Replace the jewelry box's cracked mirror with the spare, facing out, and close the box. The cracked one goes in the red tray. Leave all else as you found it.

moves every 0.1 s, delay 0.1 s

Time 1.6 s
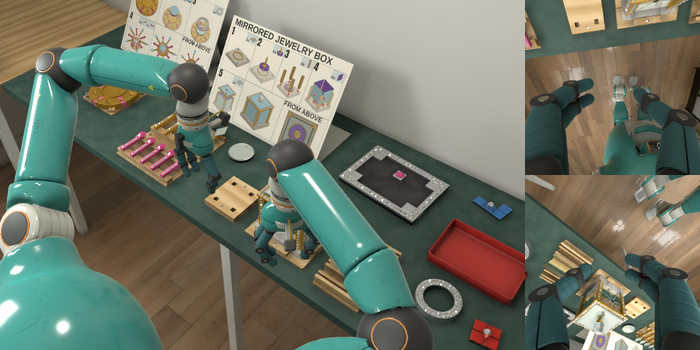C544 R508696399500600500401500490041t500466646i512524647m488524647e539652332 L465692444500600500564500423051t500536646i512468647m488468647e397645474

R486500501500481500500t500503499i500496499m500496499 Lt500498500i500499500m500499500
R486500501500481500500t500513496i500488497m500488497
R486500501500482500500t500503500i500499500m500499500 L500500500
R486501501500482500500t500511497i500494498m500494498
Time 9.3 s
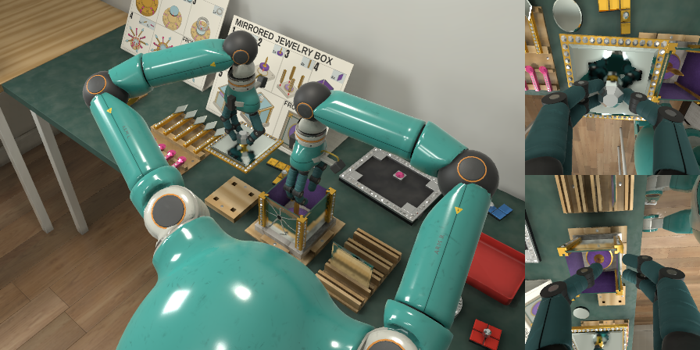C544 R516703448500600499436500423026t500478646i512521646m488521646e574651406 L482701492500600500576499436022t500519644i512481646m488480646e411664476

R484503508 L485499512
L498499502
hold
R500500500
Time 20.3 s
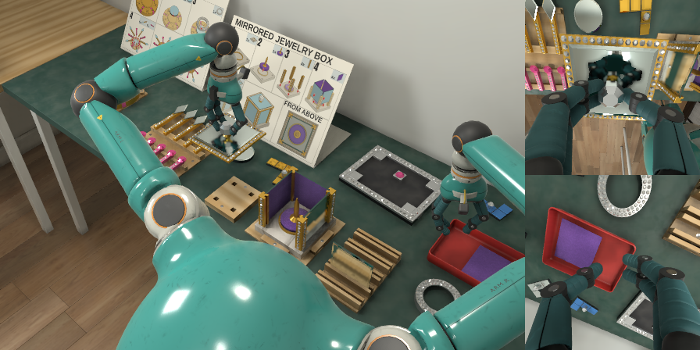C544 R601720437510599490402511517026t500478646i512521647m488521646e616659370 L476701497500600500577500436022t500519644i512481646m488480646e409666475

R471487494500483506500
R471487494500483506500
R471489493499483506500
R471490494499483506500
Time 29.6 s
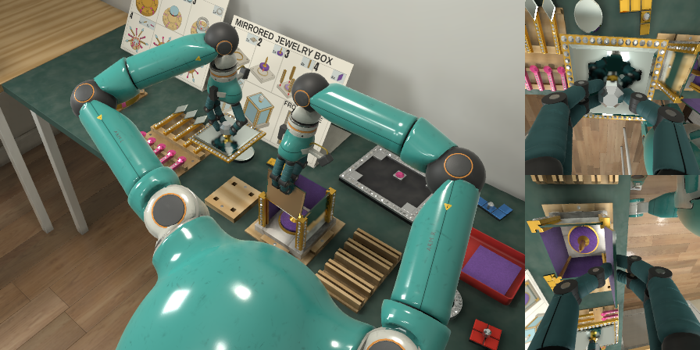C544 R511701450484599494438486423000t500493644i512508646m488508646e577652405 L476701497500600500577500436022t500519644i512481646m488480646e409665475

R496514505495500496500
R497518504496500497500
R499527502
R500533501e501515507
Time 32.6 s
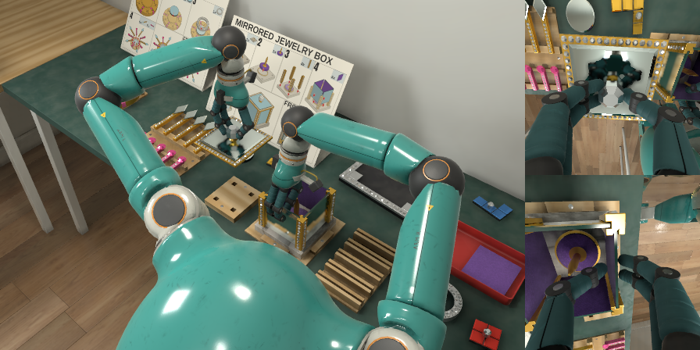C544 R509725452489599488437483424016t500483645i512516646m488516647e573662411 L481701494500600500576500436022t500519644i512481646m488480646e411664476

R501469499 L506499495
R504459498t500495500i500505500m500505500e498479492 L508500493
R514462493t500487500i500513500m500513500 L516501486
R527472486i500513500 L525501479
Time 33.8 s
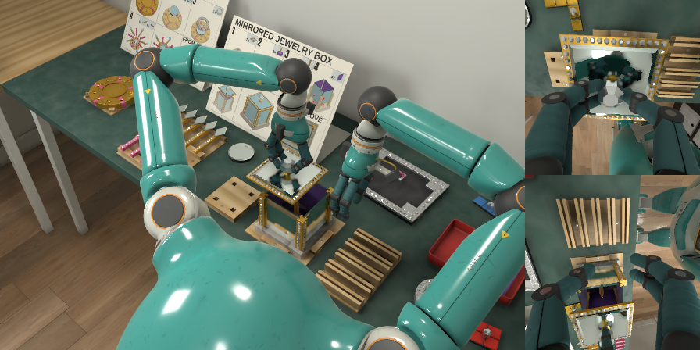C544 R548700432489599488437484424046t500468646i512531647m488531647e605652382 L516704464500600500576500435022t500519644i512481646m488480646e446651485

R527496487 L504515496
R508498496 L501510500
R500500500 L500506501
L499503500
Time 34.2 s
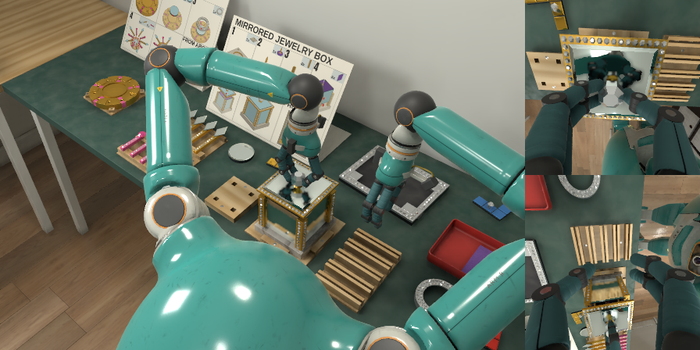C544 R557698427489599488437483424046t500468646i512531647m488531647e609653376 L518710462500600500576500436022t500519644i512481646m488480646e448652486

hold
L500500500
hold
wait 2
L500501500
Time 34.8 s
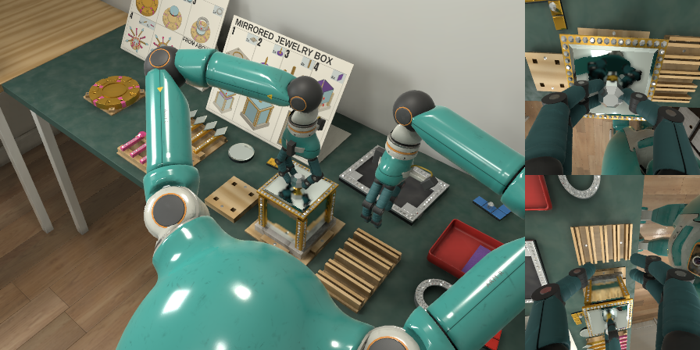C544 R557698427489599487437483424046t500468646i512531647m488531647e609653377 L518711462500600500576500436022t500519644i512481646m488480646e448652486

L500503500500500501500
L500504500
L500504500
L500504499
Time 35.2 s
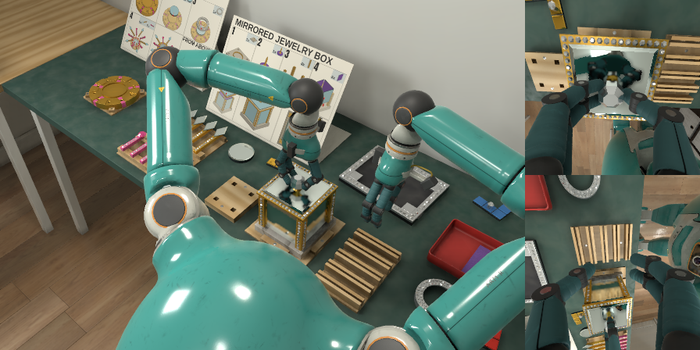C544 R557698428489599488437483424046t500468646i512531647m488531647e609653377 L518713462499600500576501436022t500519644i512481646m488480646e448653487

L500504500
L500502500
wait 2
L500501500t500485495i500513495m500514495
Lt500499500i500501500m500501500
Lt500501500i500499500m500499500
Lt500502500i500498500m500498500
Lt500503500i500497500m500497500
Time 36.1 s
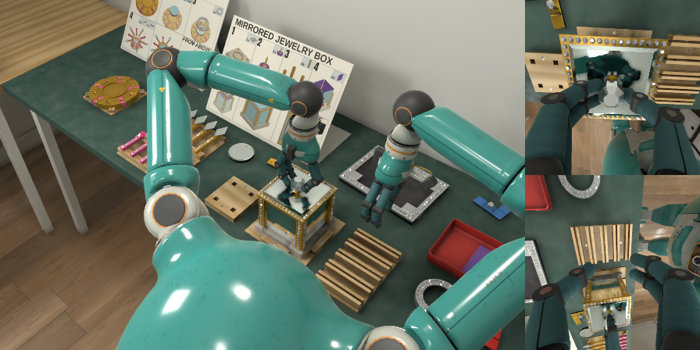C544 R557698427489599488437483424046t500468646i512531647m488531647e609653377 L518713462499600500576501436025t500522645i512480646m488479646e448653487

Lt500503500i500497500m500497500
Li500497500m500497500
Li500497500
Lt500502500
hold
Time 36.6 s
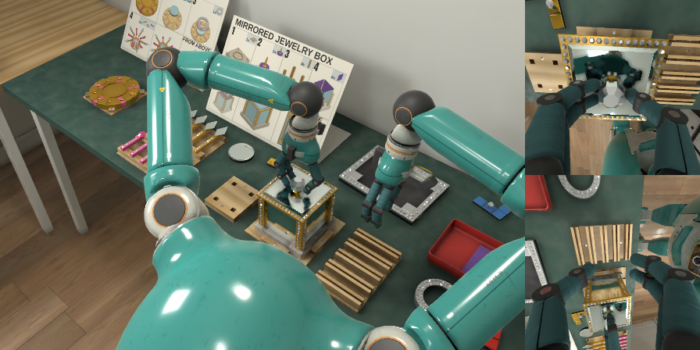C544 R557698427489599488437483424046t500468646i512531647m488531647e609653377 L518714462499600500576500436033t500525645i512475646m488474646e448653487

L500496500t500509500i500492500m500492500
L500489500t500516500i500485500m500485500
L500480500
L499470500
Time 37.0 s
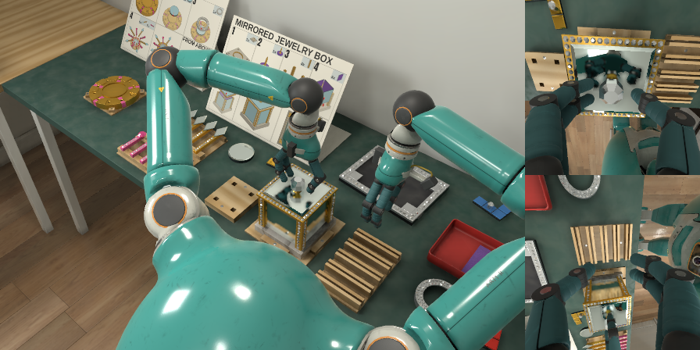C544 R557698427489599488437483424046t500468646i512531647m488531647e609653377 L518711462499600500576500436055t500537645i512465647m488465647e448653487

L493466500
L483467500
L475469501e476494492
L471469502
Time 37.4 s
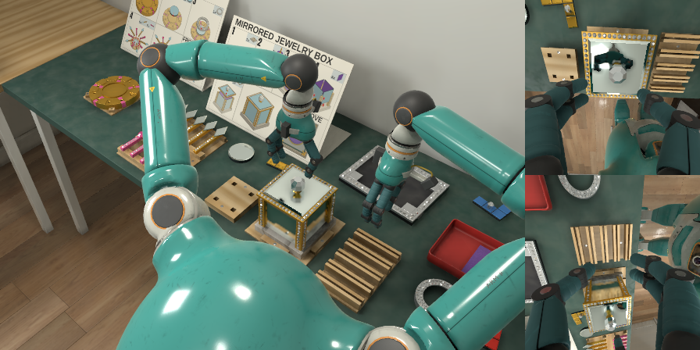C544 R557698427489599488437483424046t500468646i512531647m488531647e609653377 L512695462500600500576500436065t500542645i512460646m488460646e442649484

L476477501
L489489501
L498498501
hold
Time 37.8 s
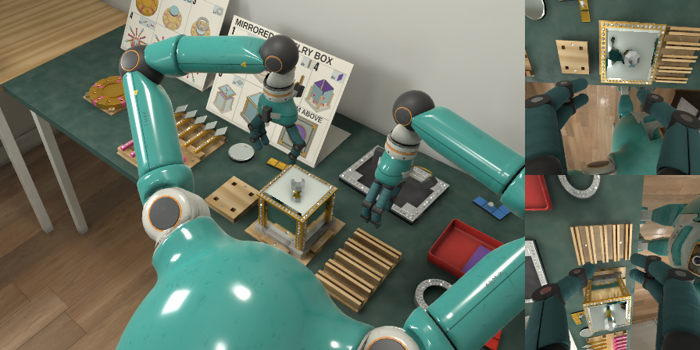C544 R557698427489599488437483424046t500468646i512531647m488531647e609653377 L506689463500600500576500436065t500542645i512460646m488459646e436649482

hold
hold
hold
hold
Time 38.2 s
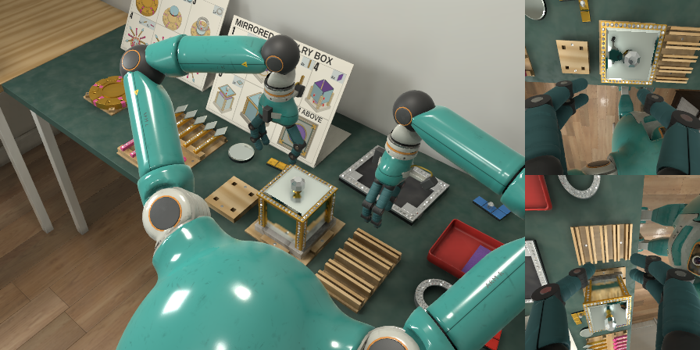C544 R557698427489599488437483424046t500468646i512531647m488531647e609653377 L506689463499600500577500436065t500542645i512460646m488459646e437649482

hold
hold
hold
hold
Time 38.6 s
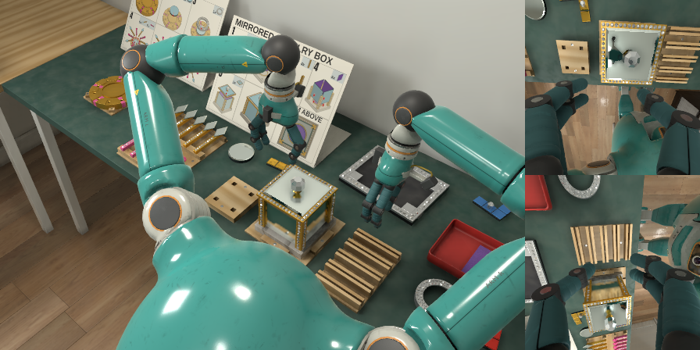C544 R557698427489599488437483424046t500468646i512531647m488531647e609653377 L506689463499600500577500436065t500542645i512460646m488459646e437649482

done
